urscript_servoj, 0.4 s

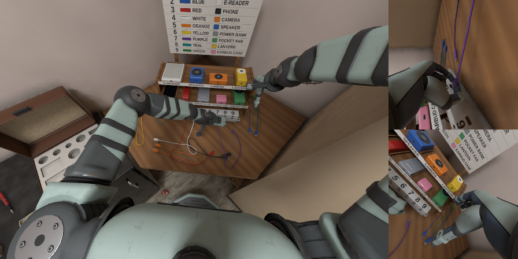R joints 159 3 6 114 6 -8 0, 529 -189 1094, 0 0 -100, 100 0 0, 81, tips 13 -10 103, 18 89 104, 3 90 105, -11 90 102. L joints 94 3 46 78 4 8 -115, 565 -86 844, 56 -1 -83, 5 100 2, 4, tips 15 -28 90, 15 -52 92, 5 -38 53, -9 -36 47. Torso joints 759. Base. Head 5 58. Camera 123 6 1477, 52 5 -85, 10 -100 0
servoj([2.7823, 0.0498, 0.0964, 1.9959, 0.1098, -0.1414, -0.0062]) # right
rq_move(0) # right
set_thumb([0.013, -0.010, 0.103]) # right
set_index([0.018, 0.089, 0.104]) # right
set_middle([0.003, 0.090, 0.105]) # right
set_ring([-0.011, 0.090, 0.102]) # right
servoj([1.6389, 0.0495, 0.8085, 1.3600, 0.0774, 0.1380, -2.0086]) # left
rq_move(241) # left
set_thumb([0.015, -0.028, 0.090]) # left
set_index([0.015, -0.052, 0.092]) # left
set_middle([0.005, -0.038, 0.053]) # left
set_ring([-0.009, -0.036, 0.047]) # left
set_torso([0.759])
set_base([0.000, 0.000, 0.0000])
set_head([0.0952, 1.0192])

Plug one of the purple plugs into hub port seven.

servoj([2.7837, 0.0500, 0.0963, 1.9975, 0.1097, -0.1409, -0.0062]) # right
servoj([1.6050, 0.0306, 0.7826, 1.2418, 0.0526, 0.0378, -2.0368]) # left
rq_move(253) # left
set_thumb([0.017, -0.043, 0.082]) # left
set_index([0.018, -0.039, 0.084]) # left
set_middle([0.005, -0.038, 0.054]) # left
set_ring([-0.009, -0.036, 0.048]) # left
set_base([0.000, 0.000, -0.0002])
